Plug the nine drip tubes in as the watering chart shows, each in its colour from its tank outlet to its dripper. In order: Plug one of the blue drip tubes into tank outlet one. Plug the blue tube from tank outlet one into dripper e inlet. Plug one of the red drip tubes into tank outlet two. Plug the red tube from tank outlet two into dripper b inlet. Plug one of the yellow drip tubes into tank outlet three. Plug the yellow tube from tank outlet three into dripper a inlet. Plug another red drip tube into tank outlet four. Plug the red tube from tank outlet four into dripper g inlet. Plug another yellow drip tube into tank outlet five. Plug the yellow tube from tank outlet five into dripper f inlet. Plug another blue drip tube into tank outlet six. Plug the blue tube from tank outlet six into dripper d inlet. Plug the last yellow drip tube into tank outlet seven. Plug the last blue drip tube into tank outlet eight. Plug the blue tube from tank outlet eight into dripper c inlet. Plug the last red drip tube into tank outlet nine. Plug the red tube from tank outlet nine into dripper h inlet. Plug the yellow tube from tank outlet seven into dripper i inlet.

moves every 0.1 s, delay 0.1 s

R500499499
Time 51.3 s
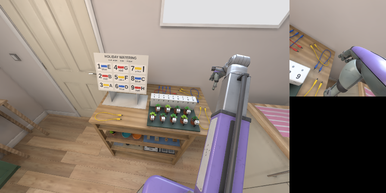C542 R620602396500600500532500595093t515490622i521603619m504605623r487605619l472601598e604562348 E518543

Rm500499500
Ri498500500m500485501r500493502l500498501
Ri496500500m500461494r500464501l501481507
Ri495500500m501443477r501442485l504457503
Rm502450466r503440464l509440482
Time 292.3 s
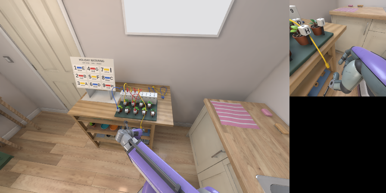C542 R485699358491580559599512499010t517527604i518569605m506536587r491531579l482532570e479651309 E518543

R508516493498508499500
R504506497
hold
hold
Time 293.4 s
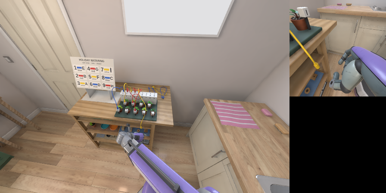C542 R489707355500582557599510486010t517528604i518569605m506536587r491531579l482532570e478657310 E518543

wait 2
R502504512
R503508523499500499500
R504511531498500498500
R504510528
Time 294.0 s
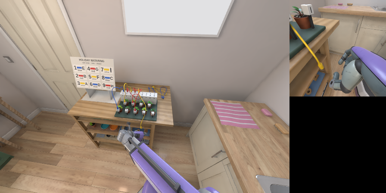C542 R490710362501583556599508486010t517528604i518569605m506536587r491531579l482532570e477659317 E518543

R503506518499500499500
R502502507
hold
hold
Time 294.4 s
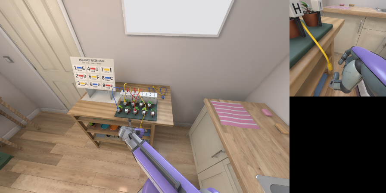C542 R490712367502583555599507486009t517528604i518569605m506536587r491531579l482532570e477661322 E518543

R500499500
hold
R500499500
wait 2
R501499502502499499500
R501500505503499499500
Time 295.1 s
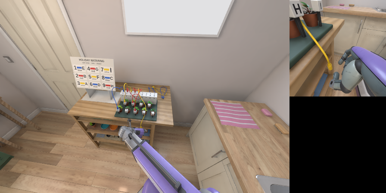C542 R490712367502583555599507486009t517528604i518569605m506536587r491531579l482532570e477661322 E518543

R502500510
R503500515
R503500514
R502500510
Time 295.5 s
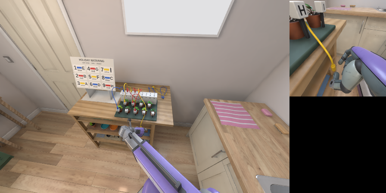C542 R491712371502582557599506487009t517528604i518569605m506536587r491531579l482532570e477662325 E518543

R501499505
hold
hold
Rt500501500
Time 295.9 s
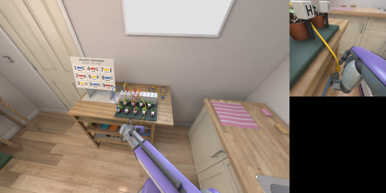C542 R491712374502582558599507487009t517528604i518569605m506536587r491531579l482532570e477662327 E518543

Rt500504500i500496500
hold
Rt500503500
Rt500502500i500496499
Ri500496499
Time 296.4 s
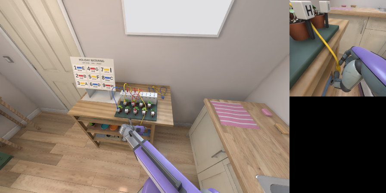C542 R491712374502582558599507487004t517532604i518565605m506536587r491531579l482532570e477662327 E518543

Rt500502500i501496499
Rt500502500i501496499
Rt500503500
Rt500503500i500496499
